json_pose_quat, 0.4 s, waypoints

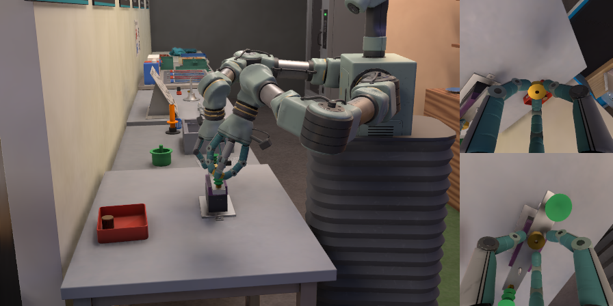R 492 62 124, 2 -11 -99, -99 -10 -1, 39, tips 0 -28 147, 24 13 147, -24 14 146. L 448 345 190, 39 12 -91, 1 99 14, 24, tips 0 21 146, 17 -9 146, -18 -9 146. Base. Camera 311 1575 579, 9 -96 -27, -100 -9 -1
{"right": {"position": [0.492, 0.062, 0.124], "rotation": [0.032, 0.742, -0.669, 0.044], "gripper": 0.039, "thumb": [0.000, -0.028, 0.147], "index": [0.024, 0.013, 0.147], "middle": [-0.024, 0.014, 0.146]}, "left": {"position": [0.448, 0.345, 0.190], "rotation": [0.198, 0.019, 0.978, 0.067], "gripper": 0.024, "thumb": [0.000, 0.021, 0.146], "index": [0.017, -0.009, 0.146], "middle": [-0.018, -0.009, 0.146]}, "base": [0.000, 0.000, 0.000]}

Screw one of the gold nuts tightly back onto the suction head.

{"right": {"position": [0.492, 0.061, 0.124], "rotation": [0.050, 0.969, -0.241, 0.022], "gripper": 0.040, "index": [0.023, 0.013, 0.146]}, "left": {"position": [0.447, 0.344, 0.190], "gripper": 0.009, "thumb": [0.001, 0.006, 0.140], "index": [0.004, 0.002, 0.139], "middle": [-0.006, 0.000, 0.139]}}
